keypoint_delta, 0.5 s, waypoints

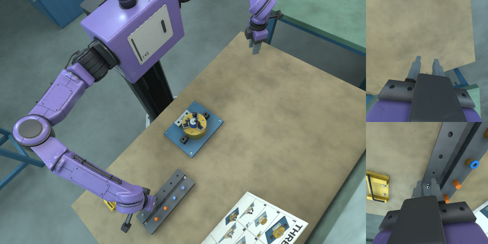R -264 864 62, 0 100 0, 98 0 -22, 23. L 201 766 694, 0 100 1, -19 0 98, 32. Base. Camera 898, -14 90 42, 99 15 0

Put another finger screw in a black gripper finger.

R499506501500501498500501498 L500500500 B500500500
